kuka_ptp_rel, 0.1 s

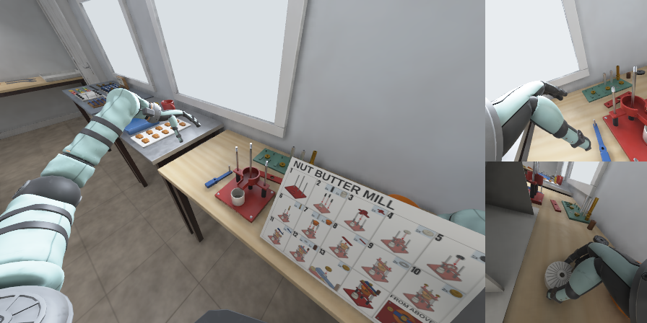R joints 31 59 -25 70 127 -76 -14, 498 -357 853, -24 35 -91, 82 57 0, 36, tips 13 5 105, 13 71 106, 5 37 62. L joints 52 65 -16 73 122 -81 22, 596 349 1109, 1 -50 -86, -95 26 -17, 81, tips 13 9 103, 20 -87 105, 5 -88 106. Torso joints 272. Base. Head 14 35. Camera 129 21 1409, 74 20 -65, 24 -97 -2

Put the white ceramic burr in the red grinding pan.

R: GRIP(18.3)
R: SET_thumb({thumb_x 0.5, thumb_y 13.8, thumb_z -0.5})
R: SET_index({index_x 0.9, index_y -11.3, index_z -1.5})
R: SET_middle({middle_x -0.2, middle_y 0.0, middle_z -3.3})
